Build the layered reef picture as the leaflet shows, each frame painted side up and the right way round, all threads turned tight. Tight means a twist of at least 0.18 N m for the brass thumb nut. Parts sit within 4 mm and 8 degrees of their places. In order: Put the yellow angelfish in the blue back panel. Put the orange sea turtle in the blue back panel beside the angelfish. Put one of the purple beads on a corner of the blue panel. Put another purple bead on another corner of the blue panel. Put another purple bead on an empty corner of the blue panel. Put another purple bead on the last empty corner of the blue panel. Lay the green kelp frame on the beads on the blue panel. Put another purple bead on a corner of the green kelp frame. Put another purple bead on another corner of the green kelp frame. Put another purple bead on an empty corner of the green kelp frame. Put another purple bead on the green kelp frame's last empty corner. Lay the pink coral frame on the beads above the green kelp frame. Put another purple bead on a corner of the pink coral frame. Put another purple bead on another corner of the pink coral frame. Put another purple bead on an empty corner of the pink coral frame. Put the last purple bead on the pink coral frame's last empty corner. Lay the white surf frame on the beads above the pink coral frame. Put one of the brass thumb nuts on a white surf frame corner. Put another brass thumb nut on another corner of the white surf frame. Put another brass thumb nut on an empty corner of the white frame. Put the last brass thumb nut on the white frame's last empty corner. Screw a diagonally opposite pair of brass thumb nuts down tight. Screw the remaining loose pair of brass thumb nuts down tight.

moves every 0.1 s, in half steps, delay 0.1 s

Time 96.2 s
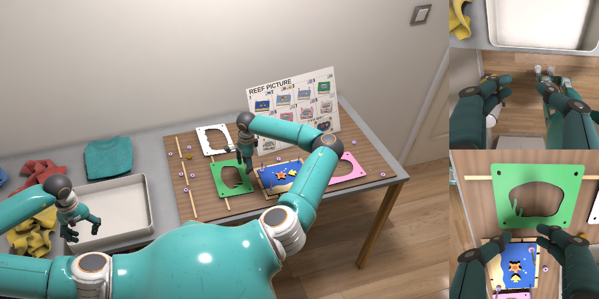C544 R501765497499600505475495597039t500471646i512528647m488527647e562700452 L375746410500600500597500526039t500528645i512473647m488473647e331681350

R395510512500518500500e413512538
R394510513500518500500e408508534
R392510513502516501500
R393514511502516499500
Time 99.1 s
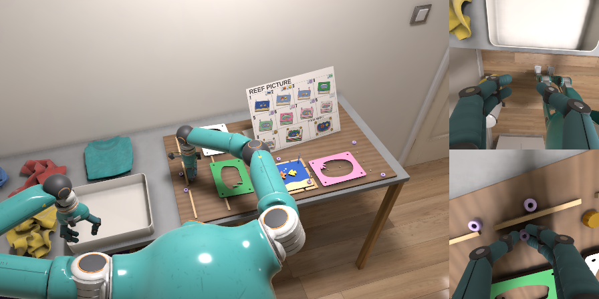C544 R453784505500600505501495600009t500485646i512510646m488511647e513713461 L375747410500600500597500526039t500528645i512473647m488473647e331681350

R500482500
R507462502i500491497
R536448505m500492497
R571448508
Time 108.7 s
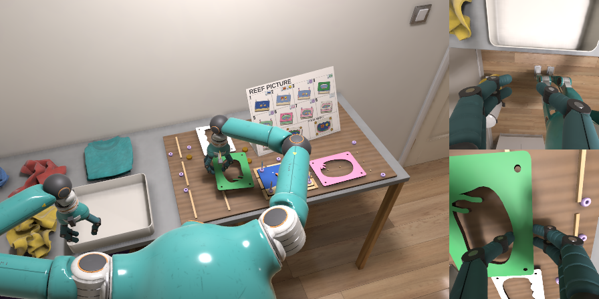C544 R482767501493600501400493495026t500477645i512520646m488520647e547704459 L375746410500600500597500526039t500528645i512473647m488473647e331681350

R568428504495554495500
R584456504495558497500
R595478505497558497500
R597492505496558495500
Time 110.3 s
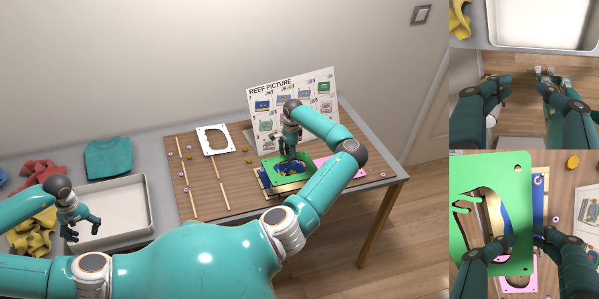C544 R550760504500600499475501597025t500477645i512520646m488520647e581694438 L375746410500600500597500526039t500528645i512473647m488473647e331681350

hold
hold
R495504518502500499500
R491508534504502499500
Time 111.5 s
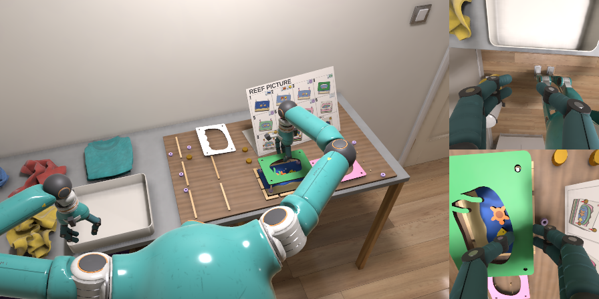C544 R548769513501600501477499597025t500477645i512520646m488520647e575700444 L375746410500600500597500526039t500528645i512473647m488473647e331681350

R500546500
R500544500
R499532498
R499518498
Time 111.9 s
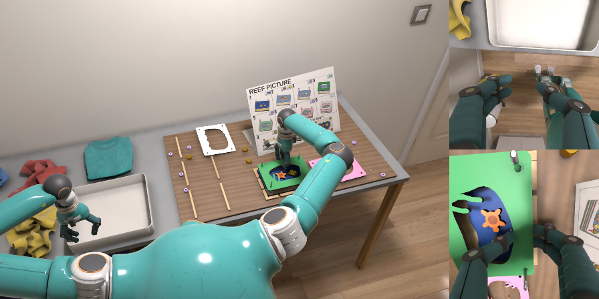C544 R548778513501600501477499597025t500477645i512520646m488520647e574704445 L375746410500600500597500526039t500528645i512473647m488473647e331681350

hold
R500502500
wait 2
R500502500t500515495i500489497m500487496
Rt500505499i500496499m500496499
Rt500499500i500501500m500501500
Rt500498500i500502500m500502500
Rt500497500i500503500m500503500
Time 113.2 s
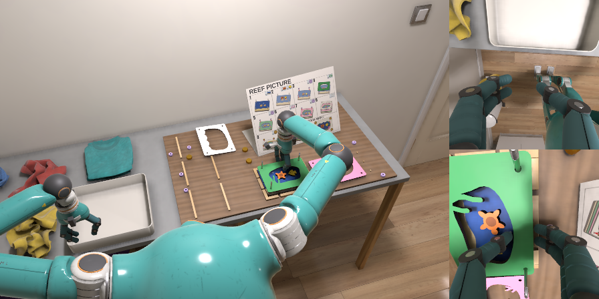C544 R547777512501600501476499597040t500470646i512527647m488527647e574703444 L375746410500600500597500526039t500528645i512473647m488473647e331681350

R442456485500474500500
R418472479498462501500
R404488475498456501500
R399496474499450502500
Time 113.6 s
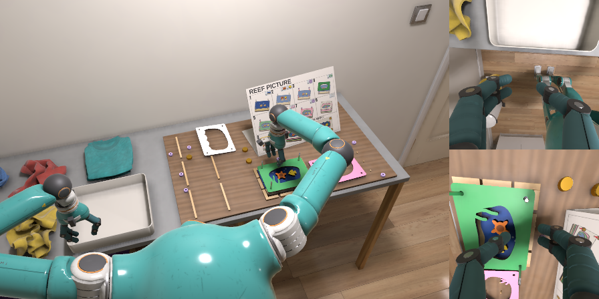C544 R534769509500600501455499590044t500469646i512530647m488530647e571700446 L375746410500600500597500526039t500528645i512473647m488473647e331681350

R401498473499446502500
R401502473499444502500
R399502472499442502500e455504527
R401500473499442502500e452502528
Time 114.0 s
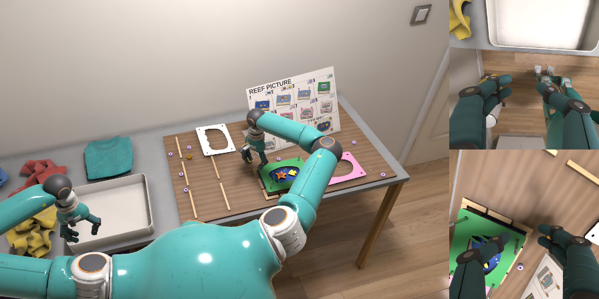C544 R512769503499600500424499565044t500469646i512530647m488530647e563702452 L375746410500600500597500526039t500528645i512473647m488473647e331681350

R401500473501440502500e447506527
R401500473501440504500e443510526
R401500473499440504500e438510523
R401502473499440502500e434510522
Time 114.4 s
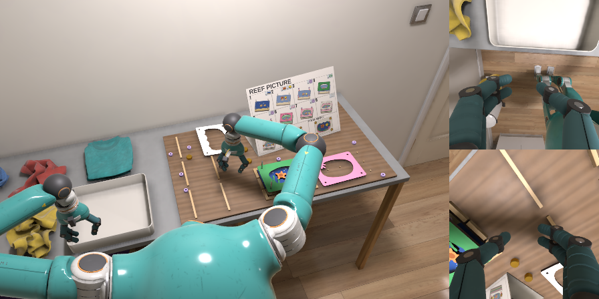C544 R490769498498600499403498524044t500469646i512530647m488530647e550704457 L375746410500600500597500526039t500528645i512473647m488473647e331681350

R401502473501442504500e431508519
R401502473501446504500
R401500473501450504500
R401506473501454504500
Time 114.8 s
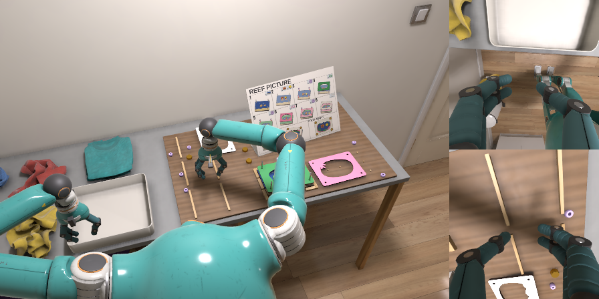C544 R468769492497600498402496482044t500469646i512530647m488530647e534706461 L375746410500600500597500526039t500528645i512473647m488473647e331681350

R404510475501456504500
R424522479501466502500
R446530486501476502500
R471522493501488502500
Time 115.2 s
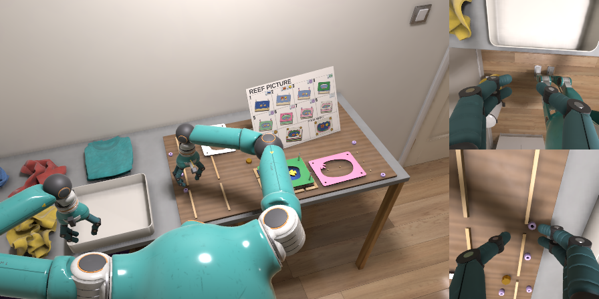C544 R449773487496600497411495454044t500469646i512530647m488530647e520710461 L375746410500600500597500526039t500528645i512473647m488473647e331681350

hold
R500500500
hold
R500502500500498500500t500505500i500496500m500495500
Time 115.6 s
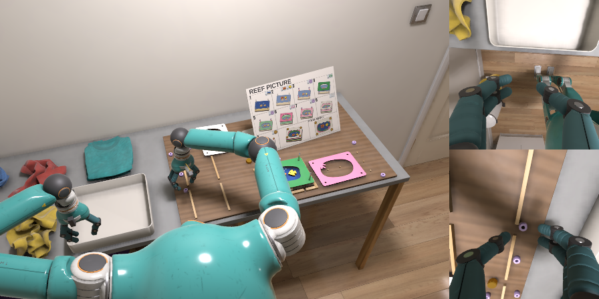C544 R447775486495600497413495451044t500469646i512530647m488530647e519710461 L375746410500600500597500526039t500528645i512473647m488473647e331681350

R501506502500486500500i500495500m500494500
R502514501500474500500t500505500i500495500e498500501
R502520501500470500500t500505500i500495500m500494500
R503522503502472501500t500505500i500495500m500494500
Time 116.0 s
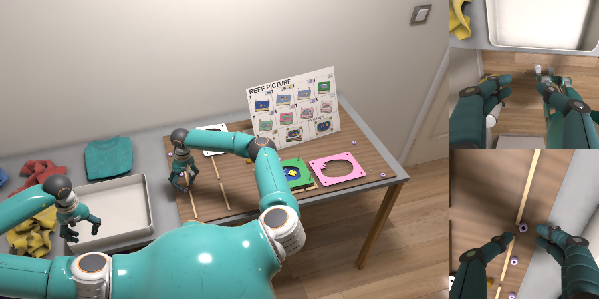C544 R447777487496600496420495440034t500475646i512525647m488525647e518711461 L375747410500600500597500526039t500528645i512473647m488473647e331681350

R503528503501478502500t500505500i500495500m500494500
R502532501500488500500t500505500i500495500m500494500
R500526500t500505500i500495500m500494500
R500512500t500505500i500495500m500494500
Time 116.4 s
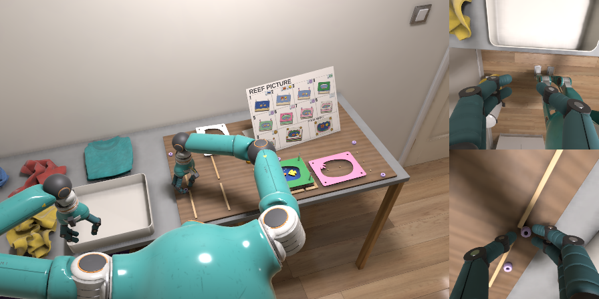C544 R448783487496600496429495430021t500481646i512519647m488518647e517714461 L375746410500600500597500526039t500528645i512473647m488473647e331681350

R500504500t500505500i500495500m500494500
Rt500505500i500495500m500494500
Rt500505500i500495500m500499500
Rt500500499i500495500m500500499
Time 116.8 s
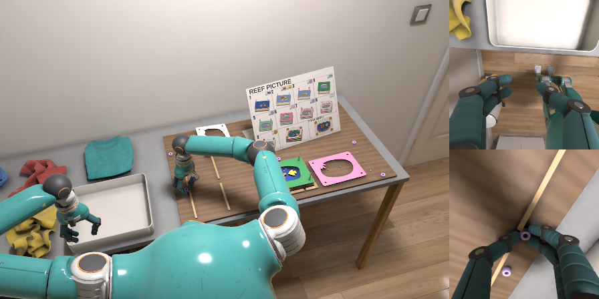C544 R448784487496600497429495430011t500485646i512514647m488513648e517714461 L375746410500600500597500526039t500528645i512473647m488473647e331681350

Rt500503499i500499500m500496499
Rt500507497i500497498m500492497
Rt500509497i500496498m500491497
Rt500509496i500495497
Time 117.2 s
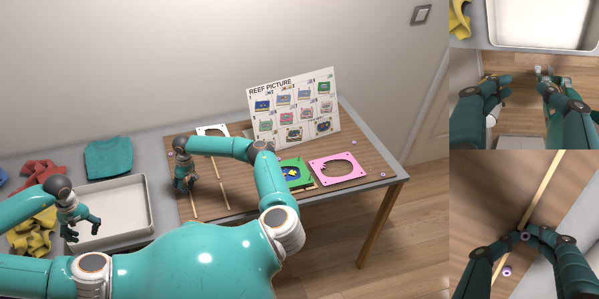C544 R448784487496600496429495430008t500487645i512512647m488511647e517715461 L375746410500600500597500526039t500528645i512473647m488473647e331681350

hold
Rt500508497i500495498
R500498500
R500482500
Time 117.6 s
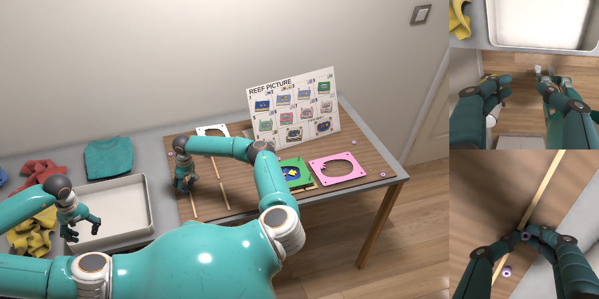C544 R448784487496600496429495430008t500487645i512512646m488511647e517715461 L375746410500600500597500526039t500528645i512473647m488473647e331681350

R505464503
R529450509
R558446515
R581454521
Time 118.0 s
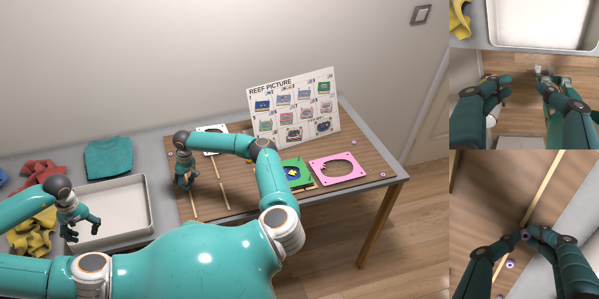C544 R452776488496600497429495430008t500487645i512512646m488511647e524709462 L374746410500600500597500526039t500528645i512473647m488473647e331681350

R592464525e578472497
R596472525e579474493
R597474527e577478487
R598476525e574482484
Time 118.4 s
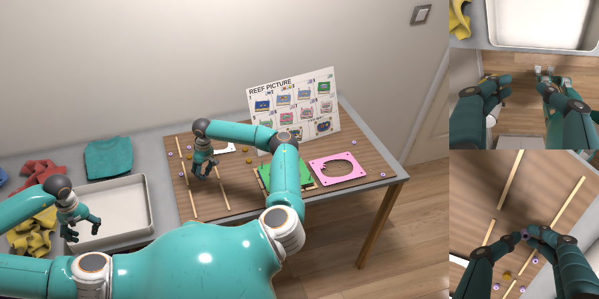C544 R472768493496600497429495430008t500487645i512512646m488511647e542704460 L375746410500600500597500526039t500528645i512473647m488473647e331681350

R599474527e569482479
R599476527e565482478
R599474527
R598478525
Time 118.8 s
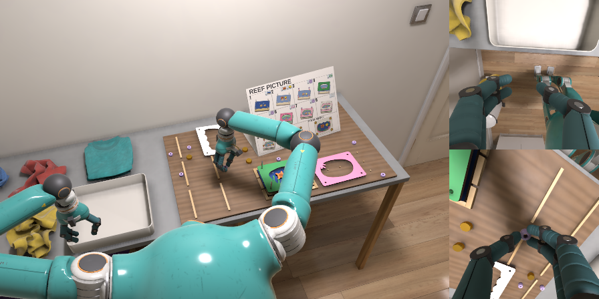C544 R494762499496600497429495430008t500487645i512512646m488511647e556700455 L375746410500600500597500526039t500528645i512473647m488473647e331682350

R599474527
R599478527
R597484527
R579500522
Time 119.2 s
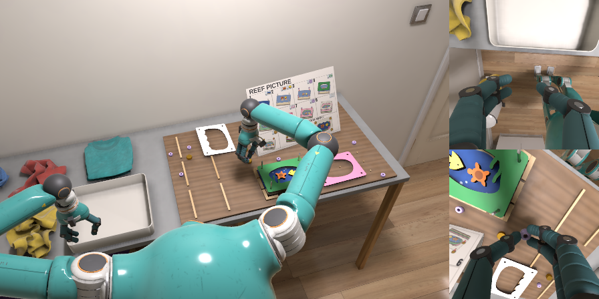C544 R515757504496600496429495430008t500487645i512512646m488511647e567698450 L375746410500600500597500526039t500528645i512473647m488473647e331681350

R559516517e519498486
R531514508
hold
R500502500
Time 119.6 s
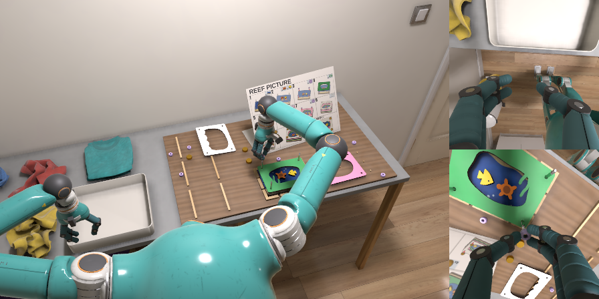C544 R526759507496600496429495430008t500487645i512512646m488511647e569698448 L375746410500600500597500526039t500528645i512473647m488473647e331681350

hold
hold
R500508500502500501500
R498516501505500503500
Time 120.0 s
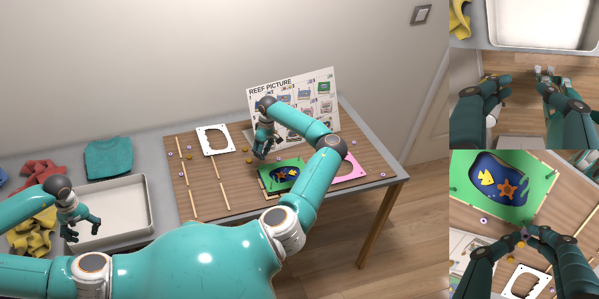C544 R526760507497600496429495430008t500487645i512512646m488511647e570698448 L375746410500600500597500526039t500528645i512473647m488473647e331681350

R500518500
R500518500
R500520500
R498522501
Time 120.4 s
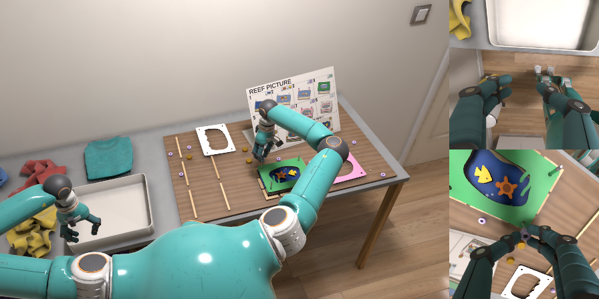C544 R526764507496600498429496430008t500487645i512512646m488511647e570700447 L375746410500600500597500526039t500528645i512473647m488473647e331681350

R500526500
R499534498
R499540498
R500538500
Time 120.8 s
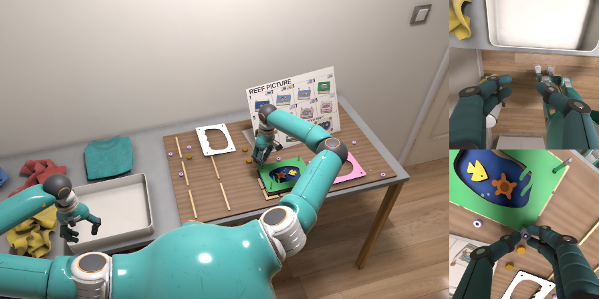C544 R526770507496600498429496430008t500487645i512512646m488511647e570703448 L375746410500600500597500526039t500528645i512473647m488473647e331681350

R500530500501500502500
R500518500
hold
hold
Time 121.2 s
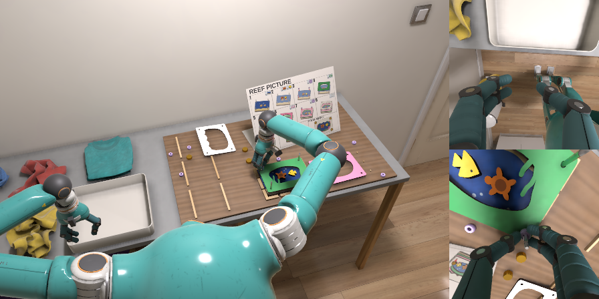C544 R526775507495600499429495430008t500487645i512512646m488511647e570705448 L375746410500600500597500526039t500528645i512473647m488473647e331681350

R500500500
hold
Rt500506498i500496499m500494498
Rt500502499i500499499m500498499
R500502500t500499500i500501500m500501500
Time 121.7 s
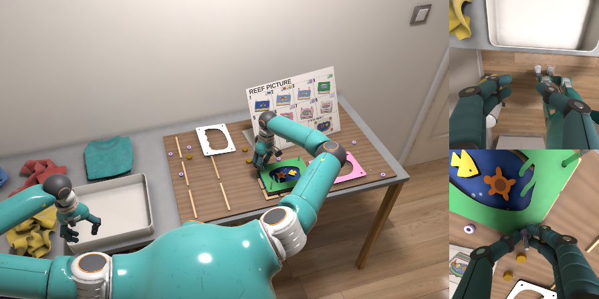C544 R526776507495600499429495430008t500487645i512512646m488511647e570705448 L375746410500600500597500526039t500528645i512473647m488473647e331681350

Rt500498500i500502500m500502500
Rt500497500i500503500m500503500
Rt500495500i500504500m500504500
R500498500t500486500i500513500m500514499
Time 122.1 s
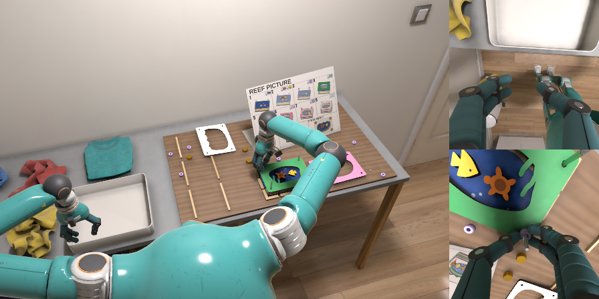C544 R526776507495600499429495430013t500485645i512515646m488515647e570705448 L375746410500600500597500526039t500528645i512473647m488473647e331681350

R500484500t500482500
R500464500t500484500m500510500
R499438498t500496500
R500424492499500498500t500502500e508458492
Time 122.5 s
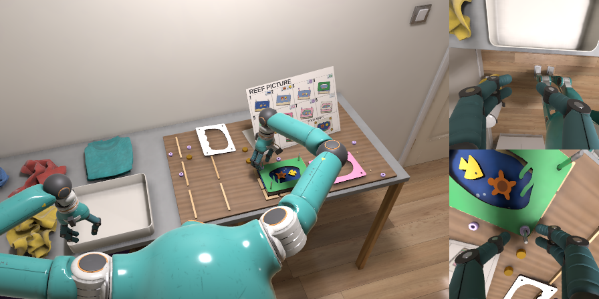C544 R526768507495600499429495430042t500468645i512527646m488527647e571702447 L375746410500600500597500526039t500528645i512473647m488473647e331681350

R500428463501500498500
R499444430501500496500
R500462411
R501472404499500496500
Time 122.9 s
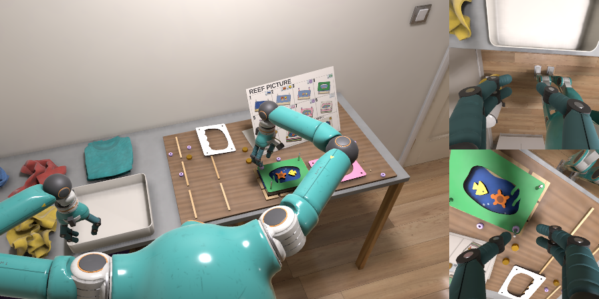C544 R526756494497600500429498430040t500471645i512527646m488527647e578693440 L375746410500600500597500526039t500528645i512473647m488473647e331681350

R499480407499500496500
R498484418499500496500
R498490449
R499498482
